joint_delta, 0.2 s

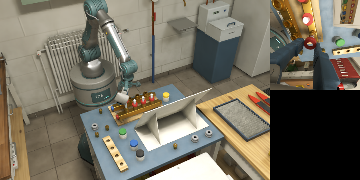R joints -11 23 114 -10 50 137, 485 55 1016, -9 -15 -98, 87 -49 0, 34. Torso joints 226. Base. Camera 1512 -313 1973, -72 31 -63, 43 90 -5

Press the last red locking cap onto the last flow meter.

R501500501500499499490 B500500500
